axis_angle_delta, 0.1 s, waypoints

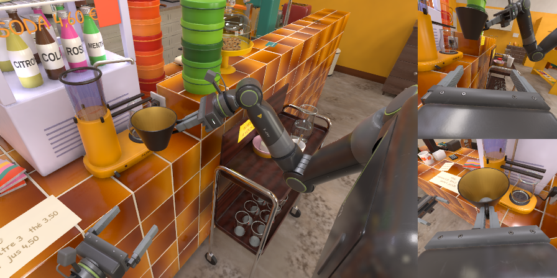R 576 -160 1064, 69 48 -54, 57 -82 0, 8. L 516 83 937, 17 -98 4, -98 -17 6, 110. Camera 181 255 1472, 45 -64 -62, -79 -61 4

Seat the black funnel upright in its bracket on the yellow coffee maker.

right position: 4.2 -5.6 5.0; rotation: 0.04 -0.05 -1.00 7.0; gripper: 0.0
left position: 0.0 0.0 0.0
